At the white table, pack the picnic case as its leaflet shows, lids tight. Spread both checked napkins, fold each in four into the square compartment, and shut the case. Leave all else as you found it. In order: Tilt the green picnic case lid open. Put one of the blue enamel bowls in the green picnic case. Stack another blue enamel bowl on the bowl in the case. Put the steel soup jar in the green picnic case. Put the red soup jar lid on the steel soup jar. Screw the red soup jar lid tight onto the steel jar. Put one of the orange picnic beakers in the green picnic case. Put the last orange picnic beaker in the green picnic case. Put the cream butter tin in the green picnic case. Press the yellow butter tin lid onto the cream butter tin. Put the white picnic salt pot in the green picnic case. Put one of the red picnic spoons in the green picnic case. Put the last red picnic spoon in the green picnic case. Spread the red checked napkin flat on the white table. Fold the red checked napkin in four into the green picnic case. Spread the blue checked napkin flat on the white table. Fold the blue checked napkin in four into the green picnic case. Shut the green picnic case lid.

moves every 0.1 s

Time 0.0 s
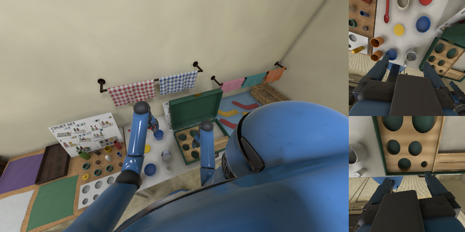C552 R546701343500600500587500549094e545658259 L461667348501600502587498549094e457637266 E471551

R500499498 L501501498501500500500
R499499500501500501500 L500502496501500501500
R494496502502499501500 L497502493502499501500
R485489505504498503500 L492502487503499502500
R476482509506498505500 L486502481504498504500
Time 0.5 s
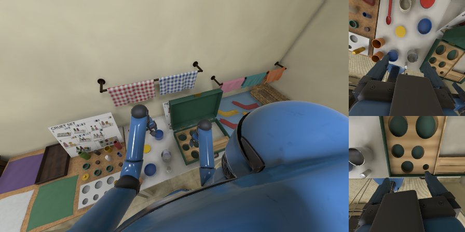C552 R542697345498600503586500551094e545658259 L459667345499600506586497550094e456641262 E471551

R470477512507498505500 L482503475505497504500
R467476513507497505500 L480504472505497504500
R466476513508497506500 L480504471505497505500
R467475513508497506500 L480502471504497505500
R467475513508497507500 L481501472504497505500
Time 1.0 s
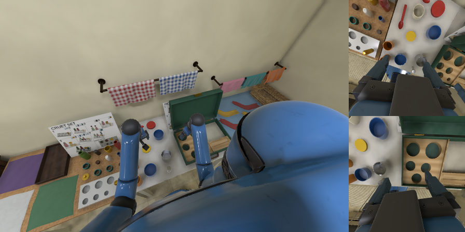C552 R521682354487597518583501556094e545658264 L446668330490598517583499556094e454650246 E471551

R467475514508497507500 L481501472505497505500
R467475514507497506500 L481502473505497505500
R466475513508497506500 L481503474506497505500
R466475513508497506500 L481503473506497505500
R466474513508497506500 L480503473506497505500
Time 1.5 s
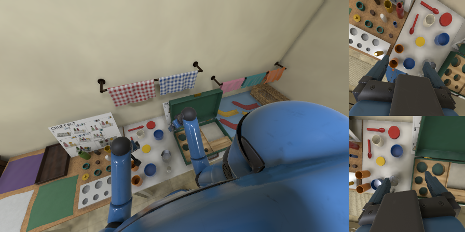C552 R501667362475592531580501560094e542657273 L435669315480594526580500560094e451656228 E471551

R466474513508497506500 L481503473506497505500
R467474513508497506500 L481503473505497505500
R467474513508497506500 L481503473505497505500
R468475513507497506500 L482503473506497505500
R471478511507497505500 L484503476505498504500
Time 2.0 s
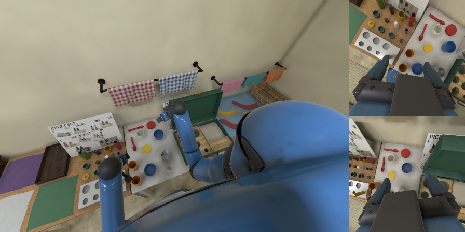C552 R482652370464583542576500565094e535655283 L423670301471589535576500565094e452658207 E471551

R476481508506498504500 L488502480504498503500
R484487506504499504500 L492502485503498503500
R491492503503499503500 L495502490
R496496501 L499502495
R499499500
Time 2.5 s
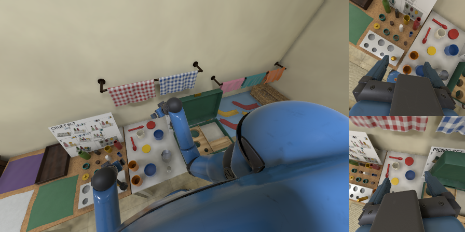C552 R475647373459579546575500566094e532653287 L419670295467587537575500566094e453657197 E471551

hold
hold
hold
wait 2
R502501498 L504503497
R502501497
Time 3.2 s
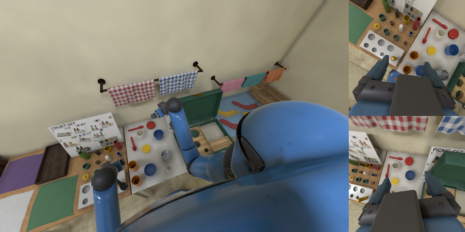C552 R475647373459579546575500566094e532653287 L419670295467587537575500566094e453657197 E471551

L503503497
hold
hold
hold
B501499498
B505494490
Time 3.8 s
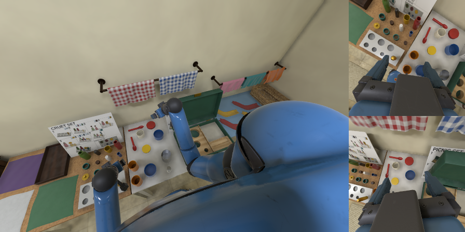C552 R476647373459579546575500566094e532654287 L420670295467587537575500566094e453657197 E471551

B512487478
B518481467
L505502505500500501500 B522475458
B525471451
L505502501 B528468446
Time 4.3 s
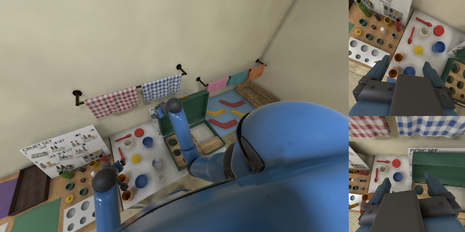C552 R476647372459579546575500566094e533654286 L420670295467587538575500566094e454657196 E471551

B528468445
B527469447
B524472451
B520476458
B515482468
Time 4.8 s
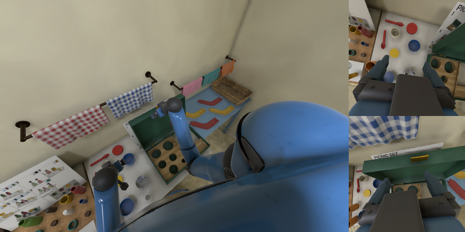C552 R475647373459579546575500566094e531653290 L419670296467586538575500566094e452657201 E471551

B510488479
B503495490
hold
hold
hold
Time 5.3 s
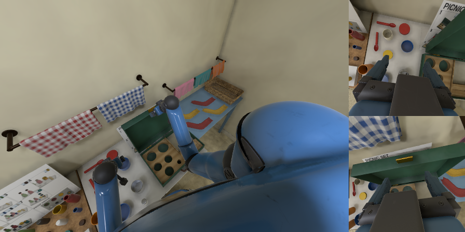C550 R471647381459579546575500566094e525652299 L415671303467586538575500566094e448658211 E471551

hold
hold
hold
hold
hold
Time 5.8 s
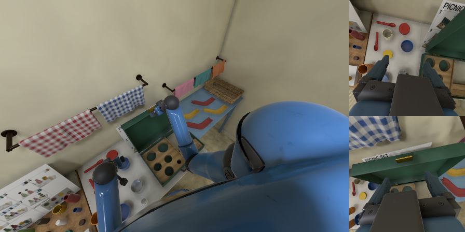C551 R471647381459579546575500566094e524652298 L415671303467586538575500566094e447658210 E471551

hold
R497500502
R496500505499500499500
R492501509498500498500
R487503514498500498495
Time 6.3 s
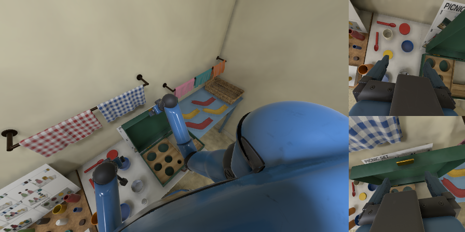C551 R469648382460580545575500566094e523651301 L416671303467586538575500566094e448657210 E471551

R483507517497500498500
R483510517497500497492
R484512516497499497500
R487513513497499497490
R491513509497500497500
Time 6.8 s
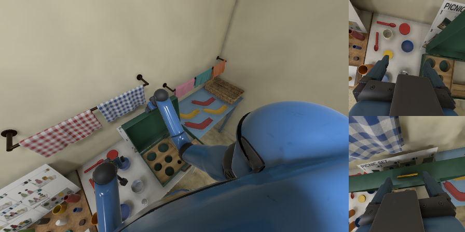C551 R460653392464584540574500567084e517645309 L416671302467586538575500566094e449657209 E471551

R495512506498500498500
R498509503499500499500
R499506501
hold
hold
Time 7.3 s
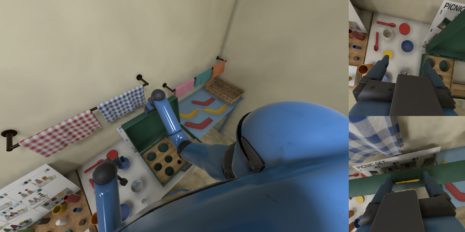C551 R457658395467586538574500567084e515644311 L415671303467586538575500566094e448657210 E471551

R501501499500500500494
hold
hold
R501501499500500500494
hold
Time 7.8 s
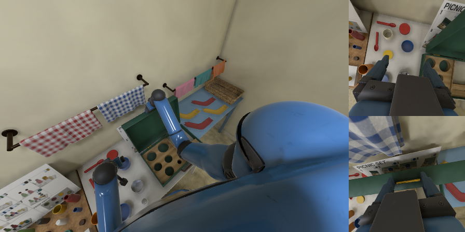C551 R457658395466586537574500567072e515644311 L415671303467586538575500566094e448657210 E471551

R501501500500500500494
hold
R501501499500500499494
hold
R500501499500500500494
